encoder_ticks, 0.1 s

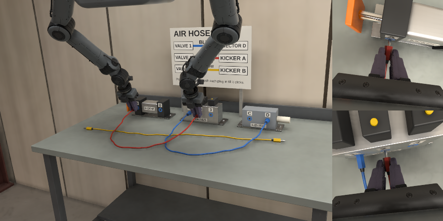R joints 43 0 -96 46 -21 -42 -71, 505 22 911, 45 2 -89, 5 -100 0, 14. L joints 26 46 -69 68 -15 -24 -96, 489 381 910, 45 2 -89, 5 -100 0, 14. Torso joints 737. Base. Camera -869 -630 1420, 82 49 -30, 50 -87 -6
2536,2046,956,2577,1807,1572,1236,14,2348,2575,1258,2823,1872,1773,955,14,737,0,0,2048

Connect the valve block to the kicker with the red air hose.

2538,2039,958,2560,1806,1580,1233,0,2354,2569,1259,2811,1869,1777,953,0,737,0,0,2048
